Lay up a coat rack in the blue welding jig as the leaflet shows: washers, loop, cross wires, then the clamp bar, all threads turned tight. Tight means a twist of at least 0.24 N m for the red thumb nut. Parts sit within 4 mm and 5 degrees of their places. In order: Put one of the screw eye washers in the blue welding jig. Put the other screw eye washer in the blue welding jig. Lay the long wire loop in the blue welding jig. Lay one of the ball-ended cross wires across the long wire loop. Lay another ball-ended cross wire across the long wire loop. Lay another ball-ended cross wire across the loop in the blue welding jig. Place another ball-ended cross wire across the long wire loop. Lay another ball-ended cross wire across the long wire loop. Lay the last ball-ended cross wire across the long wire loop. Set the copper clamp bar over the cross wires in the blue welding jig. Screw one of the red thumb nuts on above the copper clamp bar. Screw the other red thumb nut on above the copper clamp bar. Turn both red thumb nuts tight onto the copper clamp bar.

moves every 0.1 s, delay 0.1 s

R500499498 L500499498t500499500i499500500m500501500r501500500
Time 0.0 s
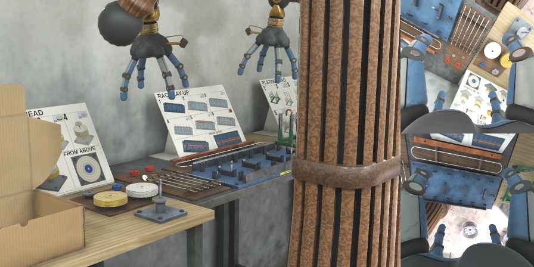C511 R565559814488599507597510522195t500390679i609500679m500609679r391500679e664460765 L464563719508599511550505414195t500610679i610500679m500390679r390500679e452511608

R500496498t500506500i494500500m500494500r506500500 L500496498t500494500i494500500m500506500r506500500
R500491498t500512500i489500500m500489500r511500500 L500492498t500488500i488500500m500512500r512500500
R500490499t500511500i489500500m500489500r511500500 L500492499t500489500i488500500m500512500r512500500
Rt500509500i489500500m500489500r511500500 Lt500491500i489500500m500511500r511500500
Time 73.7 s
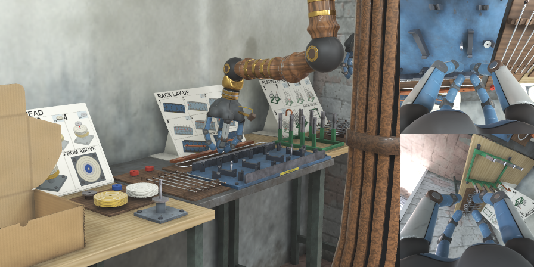C511 R661565860494595532471468590044t500468679i531500678m500531678r469500678e688535743 L518620765482598511504512401025t500522679i523500679m500477679r477500679e589533673

L505497549511501500500
L505499550508501500500
L505499550505500500500
L506499550502500501500
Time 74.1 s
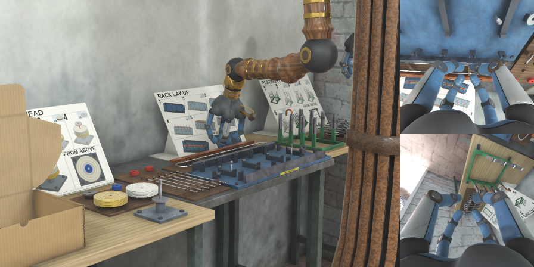C511 R661565860494595532471468590044t500468679i531500678m500531678r469500678e688535743 L520618787482595527502527404025t500522679i523500679m500477679r477500679e585534680

L505500550501500502500
L505500550500500504500
L506501548499499505500
L505505543498499505500
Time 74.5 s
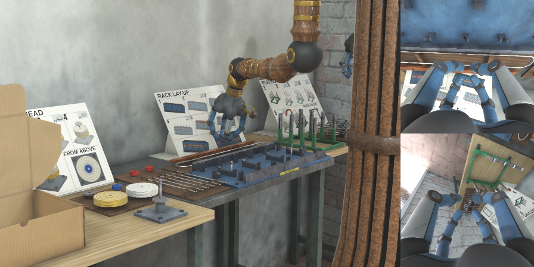C511 R661565860494595532471468590044t500468679i531500678m500531678r469500678e688535743 L522619810479594528501528404025t500522679i523500679m500477679r477500679e577535695

L505510535499499505500
L503512520
L501511506500500501500
L500506499
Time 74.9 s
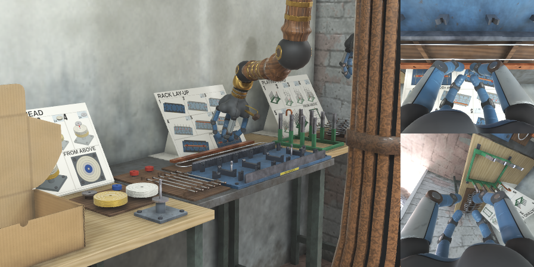C511 R661565861494595532471468590044t500468679i531500678m500531678r469500678e688535743 L524623825472593525501526404025t500522679i523500679m500477679r477500679e572534709

hold
hold
hold
hold
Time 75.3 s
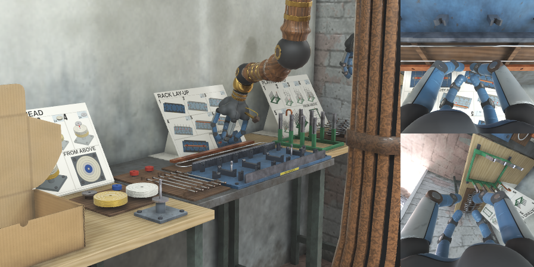C511 R661565860494595532471468590044t500468679i531500678m500531678r469500678e688535743 L524625825472593525501526404025t500522679i523500679m500477679r477500679e572534710

hold
hold
hold
L500500498
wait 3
L498506500t500499500i499500500m500501500r502500500
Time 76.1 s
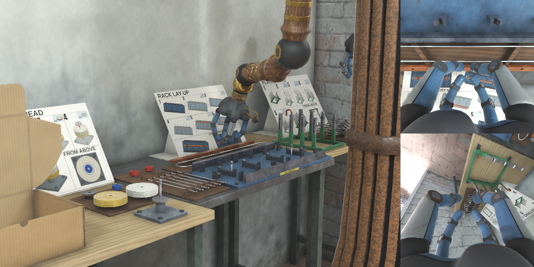C511 R661565860494595532471468590044t500468679i531500678m500531678r469500678e688535743 L524625825472593525501526404025t500522679i523500679m500477679r477500679e572534710

L496513502t500493497i489500495m500510495r511500495
L495519502t500498500i498500500m500502500r502500500
L495522503t500495497i492500496m500507496r508500496
L496520501t500489494i484500491m500516491r516500491
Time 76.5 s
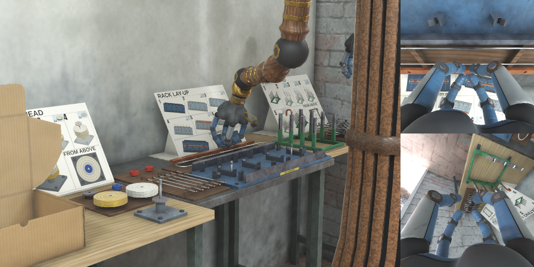C511 R661565860494595532471468590044t500468679i531500678m500531678r469500678e688535743 L523630826472593525501526404015t500518677i517500677m500483676r483500677e571533713

L498515500t500499500i499500500m500501500r501500500
L500511499t500496499i494500497m500506498r506500497
L501508499t500502502i503500502m500497502r498500502
L500506499t500505503i508500505m500494504r493500504
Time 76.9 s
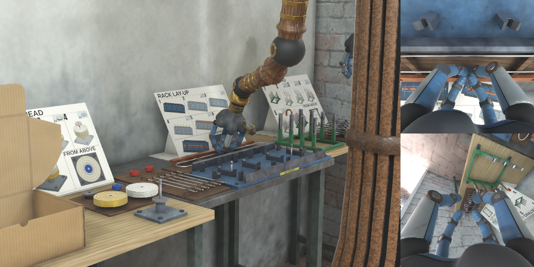C511 R661565860494595532471468590044t500468679i531500678m500531678r469500678e688535743 L522638827472593525501526404008t500515676i512500674m500487675r487500675e569532717

Lm500491505r490500505
Lm501491505r490501505
Lr492501504
Lt500499501i498500500m500498502r498500502
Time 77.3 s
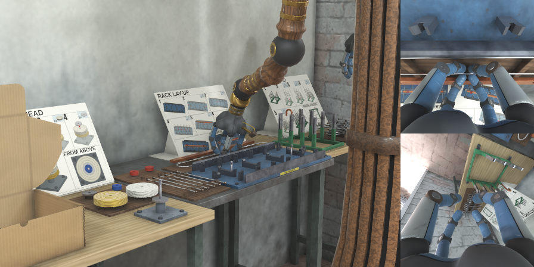C511 R661565860494595532471468590044t500468679i531500678m500531678r469500678e688535743 L522639827472593525501526404015t500517678i518500678m500483678r482500678e569532717

Lt500497501i496500500m499504500r504499500
L499500500t500497501r506499500
L498500501t500497500i496500500m500506499r506500499
Lt500500499i498500499m500504498r503500498
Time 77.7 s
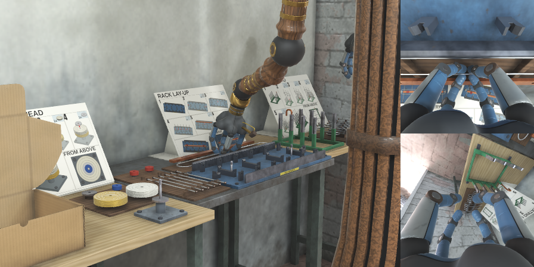C511 R661565860494595532471468590044t500468679i531500678m500531678r469500678e688535743 L522639827472593525501526404011t500514678i515500678m500483679r483500679e569532717

L499500500t500497498i493500496m500508495r508500495
L499500500t500493495i488500492m500513492r512500492
L499499500t500494496i491500494m501509494r510501494
L499499500t500496498i495499497m501505497r505501497
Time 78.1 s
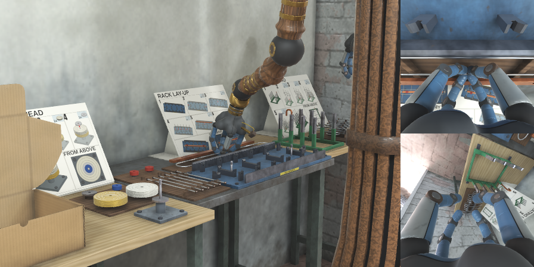C511 R661565860494595532471468590044t500468679i531500678m500531678r469500678e688535743 L521639827472593525501526404005t500512677i512501677m499487677r487499677e568532718

Li495501497m499503498r504499498
Lt500506503i504501503m498492504r495498504
Lt500504502i503501502m498496503r496498503
Lt500499500i498501499m498501500r501498499
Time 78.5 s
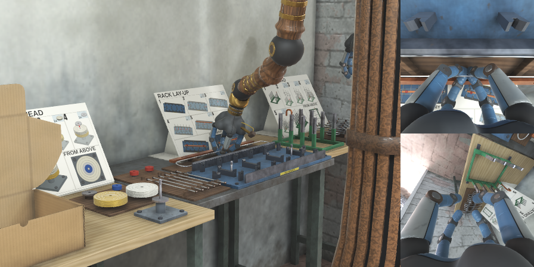C511 R661565860494595532471468590044t500468679i531500678m500531678r469500678e688535743 L521639828472593525501526404002t500511676i511499676m502490675r490502676e568532718

L500498499t500499501i499500501m499500502r500499501
L500494499t500499500i497500499m499501499r503500499
L500489499t500496497i492500495m500507496r508500496
L502484497m500507495
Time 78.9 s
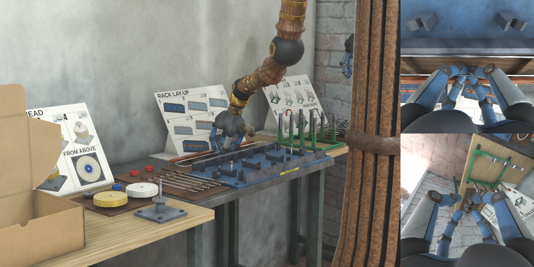C511 R661565860494595532471468590044t500468679i531500678m500531678r469500678e688535743 L521638827472593525501526404007t500513678i513500678m500487678r487500678e569532718

L505481495t500497499i495500498m500504499r505500498
L508480493t500504502i502500502m500498502r496499502
L509479491t500502501i501500500m500499500r499499500
L511478489t500497498i494500496m500505497r505499497
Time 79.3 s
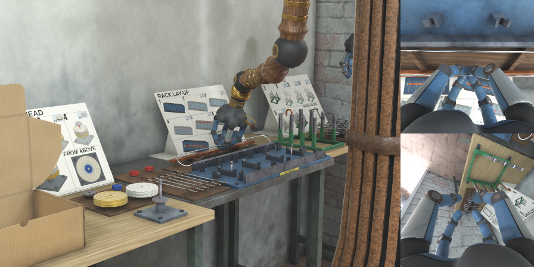C511 R661565860494595532471468590044t500468679i531500678m500531678r469500678e688535743 L523631826472593525501527404005t500513678i512500678m500488678r489501677e571533713

L513477488499500499500t500499500i498500499m500501500r501500500
L516476486t500496498i493500497m500506497r505500497
L518476484499500499500t500493496i489500494m500511494r510500494
L521480481499500499500t500492495i487500492m500513492r513500492
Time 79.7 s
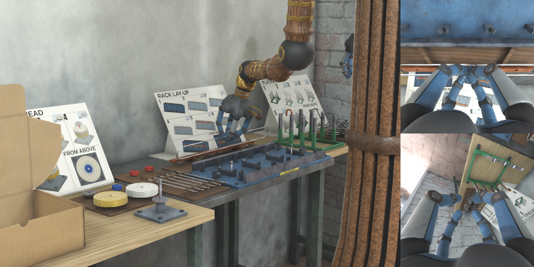C511 R661565860494595532471468590044t500468679i531500678m500531678r469500678e688535743 L528621821473593525501526403006t500513678i512500678m500488678r488500678e575534704

L524484479499500499500m499511494r511499494
L526490476i489501494
L527495475499500500500
L528499475
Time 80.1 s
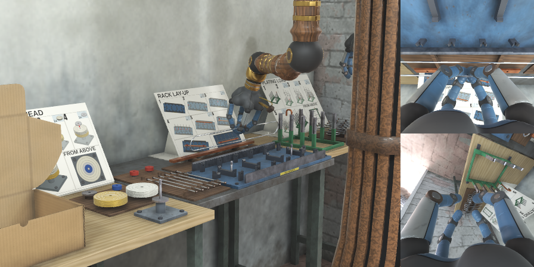C511 R661565860494595532471468590044t500468679i531500678m500531678r469500678e688535743 L538614812475594524501525403000t500510676i509498676m503492675r493504675e579535694

L528500475
L529501474
L529501474
L528500474
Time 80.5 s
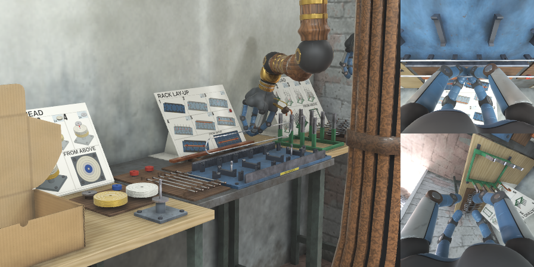C511 R661565860494595532471468590044t500468679i531500678m500531678r469500678e688535743 L551614800474594523501524403000t500510676i509498676m503493675r493504675e584534682

L527500475
L521501480
L514500487
L506500494
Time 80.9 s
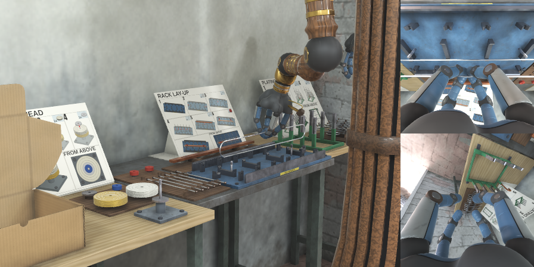C511 R661565860494595532471468590044t500468679i531500678m500531678r469500678e688535743 L562614790474594523501524403000t500510676i509498676m503493675r492504675e588533671

hold
hold
L500499499
hold
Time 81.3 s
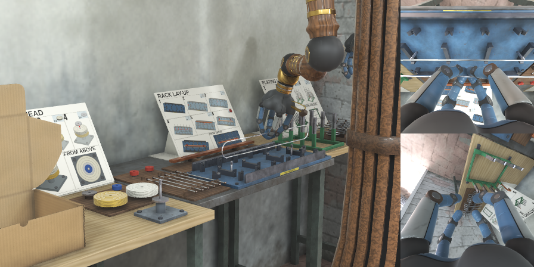C511 R661565861494595532471468590044t500468679i531500678m500531678r469500678e688535743 L563614789474594523501524403000t500510676i509498676m503493675r492504675e588532670

R500499498
L501499498
hold
hold
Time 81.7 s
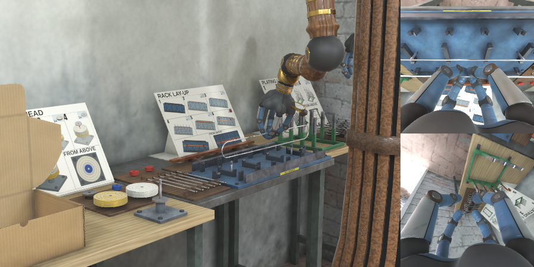C511 R661565860494595532471468590044t500468679i531500678m500531678r469500678e688535743 L563614789474594523501524403000t500510676i509498676m503493675r492503675e588532670

hold
L499505498t500490494i483502489m497514490r515497490
L499511497t500487492i479502485m497518487r519497486
L499514497i479502485m497519487
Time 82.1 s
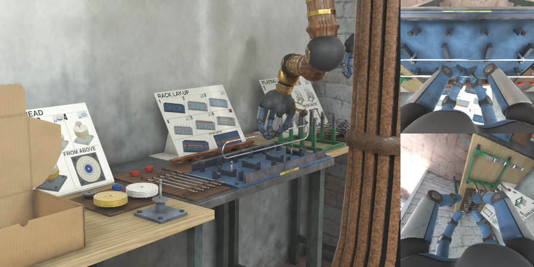C511 R661565860494595532471468590044t500468679i531500678m500531678r469500678e688535743 L563615789474594523501524403000t500510676i509498676m503493675r493504675e588532670

L498514497r519496487
L497513499t500487492i479502485
L497511501
L495508503
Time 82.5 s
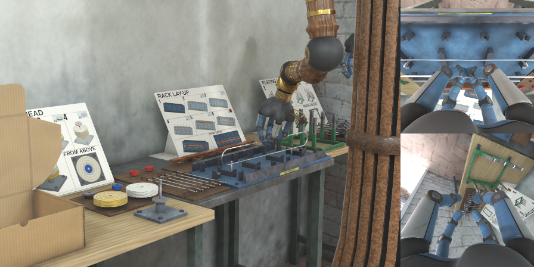C511 R661565860494595532471468590044t500468679i531500678m500531678r469500678e688535743 L563622788474594523501524403000t500510676i508498676m503493675r493503675e588532670

L493506505
L491506507t500488492i480502486m497518488r518496488
L490506508m497517488
L490507508t500488493i480502487r518497488
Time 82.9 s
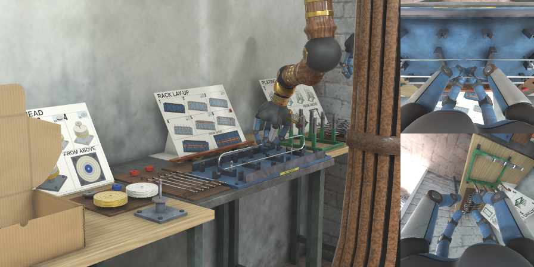C511 R661565860494595532471468590044t500468679i531500678m500531678r469500678e688535743 L560625791474594523501524403000t500510676i508498676m503493675r493503675e587533674

L491509508i481502487m497517489
L493512505r518497488
L494514503t500488492i480501487m499517489r518498488
L496513503t500502502i503500502m500496503r496498503
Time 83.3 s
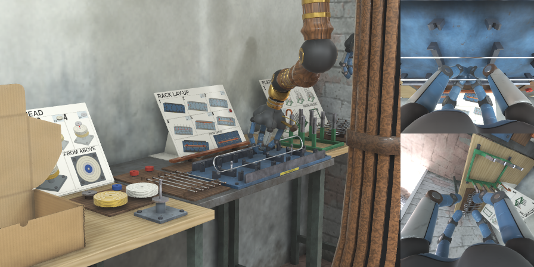C511 R661565860494595532471468590044t500468679i531500678m500531678r469500678e688535743 L556630794474594523501524403000t500511677i509500677m500491676r491502676e585534679

L498507501t500498499i496500498m500503499r504498498
L500502499t500491495i487500492m500511493r513499493
Lt500499500i501500501m500499501r499499501
L500499499i502500501
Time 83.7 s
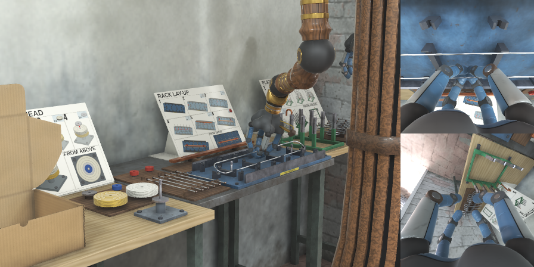C511 R661565860494595532471468590044t500468679i531500678m500531678r469500678e688535743 L555634796474594523501524403003t500512678i510500678m500489677r489501678e584534681

Lt500502501i504502502m498497502r496498502
L499504500m499499500r499499500
L498511501
L497511501
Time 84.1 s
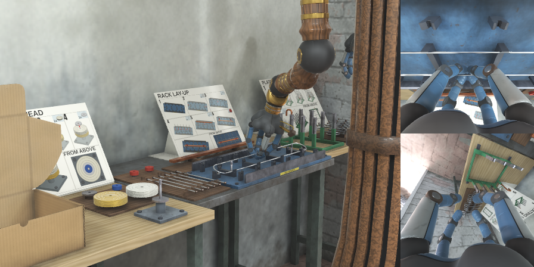C511 R661565860494595532471468590044t500468679i531500678m500531678r469500678e688535743 L554634796474594523501524403007t500513679i513500679m500487679r487500679e584534681

L498508501t500499500i499500500m501501500
hold
L500501499m500501500
hold
